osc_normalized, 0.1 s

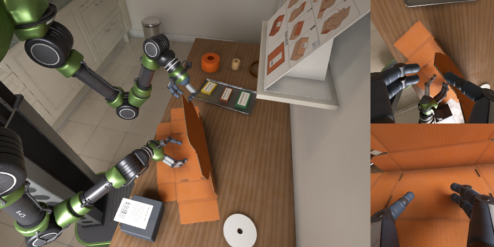R 481 -15 27, 87 12 -48, 11 -99 -5, 72, tips 0 -45 146, 12 44 146, -12 45 147. L 521 148 185, 17 -9 -98, 70 -69 19, 43, tips 0 31 130, 12 -30 130, -12 -30 130. Base. Camera 489 -457 812, 2 60 -80, 99 -9 -4

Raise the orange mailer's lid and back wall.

[0.000, 0.000, 0.000, 0.000, 0.000, 0.000, -0.12, 0.000, 0.000, 0.000, 0.000, 0.000, 0.000, 0.000, 0.000, 0.000, 0.174, -0.005, 0.002, 0.002, 0.041, 0.070, 0.30, 0.000, 0.000, 0.000, 0.000, 0.000, 0.000, 0.000, 0.000, 0.000, 0.000, 0.000, 0.000]
